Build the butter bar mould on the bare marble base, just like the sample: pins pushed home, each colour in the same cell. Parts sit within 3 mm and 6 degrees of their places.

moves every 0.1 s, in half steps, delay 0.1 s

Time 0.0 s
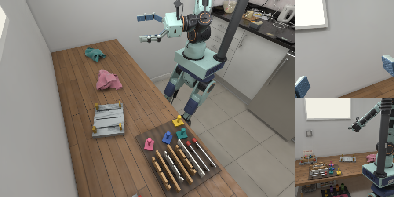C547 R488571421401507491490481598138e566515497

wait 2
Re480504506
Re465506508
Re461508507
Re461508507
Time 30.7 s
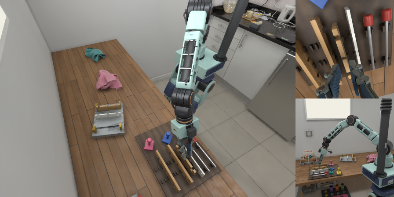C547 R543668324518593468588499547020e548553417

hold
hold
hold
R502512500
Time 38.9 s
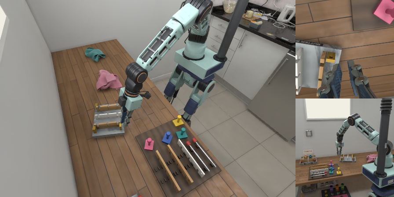C547 R475661360478597486564503423016e548549421

R583500470501454494500
R586500469499454494500
R586500469499454494500
R586500469498454493500
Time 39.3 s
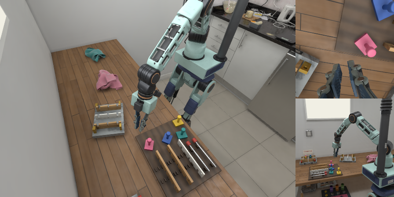C547 R494661353488597481587501451016e549544424

R585500471497454495500
R583500470497454497500
R585500471495452497500
R583500470493454496500e503496505
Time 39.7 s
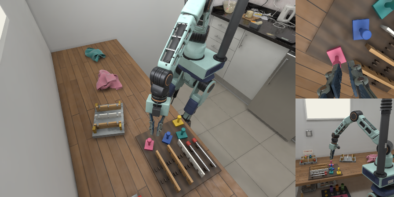C547 R513661347498597476599498485016e550542426

R583500470492454498500e504498501
R587504469492454498500e498500500
R583508470490456498500
R581518472488456499500
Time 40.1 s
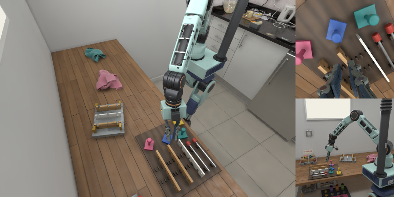C547 R534662339510595471597497524016e550542425

R576530473487460501500
R558536481492470500500
R529534490494484499500
R511524496
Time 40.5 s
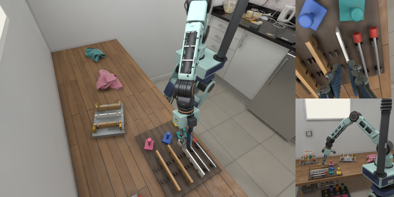C547 R546669335516593468589500546016e548546422

R502510499
R500502500500500500500
hold
R500500500
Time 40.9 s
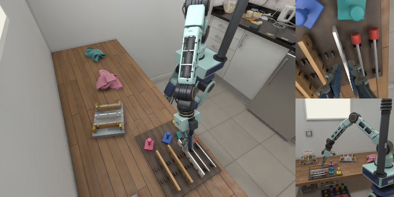C547 R546670335517593468589500546016e547547422

R500506500
R500518500
R500530500
R500534500
R500532500
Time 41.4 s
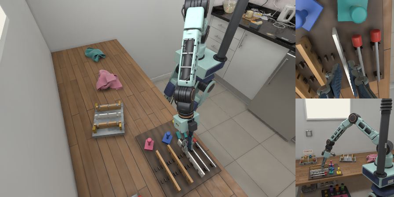C547 R547675335517593468589500546016e546550420

R500526500
R500518500
hold
hold
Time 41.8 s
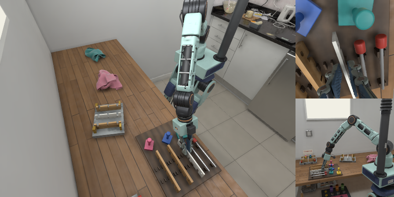C547 R547680335517593468589500546016e545553418

R500498500500500500484
hold
hold
hold
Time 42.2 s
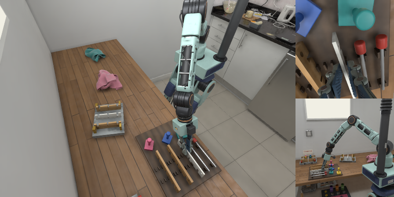C547 R547680335517593468589500546005e545553418

hold
hold
hold
hold
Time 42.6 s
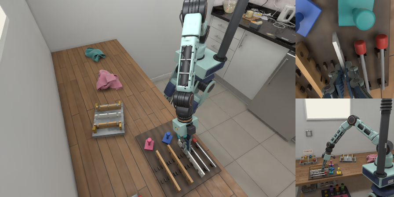C547 R547680335517593468589500546005e545553418

R500480500
R498454501
R488426507
R472414514500502500500
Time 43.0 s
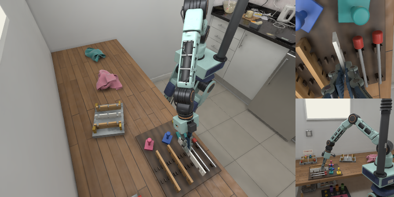C547 R546671335517593468589500546005e546547422

R448422527500504500500
R429442541502506499500
R417466548502506499500e476478540
R410484550500508500500e473486535
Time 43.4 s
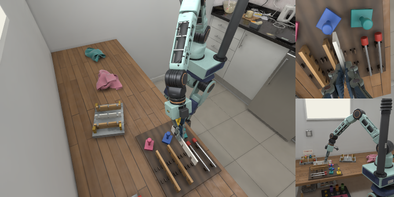C547 R531657344515593467591500542005e543539432

R407494552500508500500
R403498553500510500500
R405500553500510500500
R409502552502508500500
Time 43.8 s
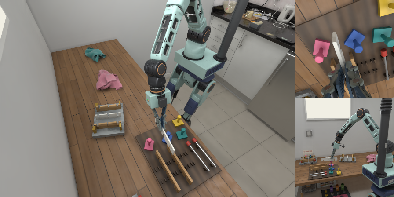C547 R510656355513593466593500536005e535538440

R407502552502508500500
R405500551500508500500
R405500553500508502500
R407500554500510502500
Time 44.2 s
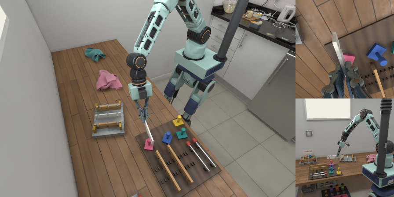C547 R490657367511593466595500530005e526540446

R407500552500510500500
R407500552500508500500
R405500553500508500500
R405500553500510500500
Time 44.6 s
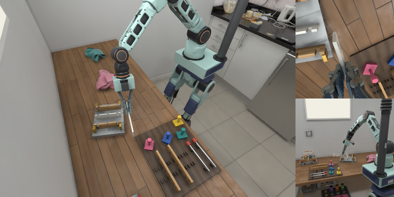C547 R466657380509593465597499523005e518544452

R405504553500510502500e465528516
R407508552500508502500e464532514
R415516547500508502500e461538515
R424526544500508502500e462540514
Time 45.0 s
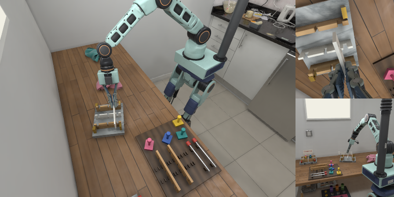C547 R448658390507593465599500517005e510552456

R450530529e471534508
R474528514500504502500
R493518504
R500506500500500500500
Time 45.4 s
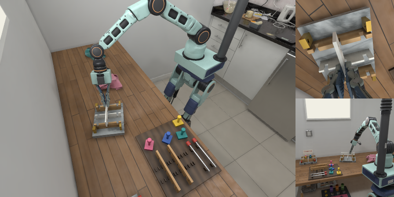C547 R441664395505593464599500514005e505557457

hold
hold
R500508498
R502520499
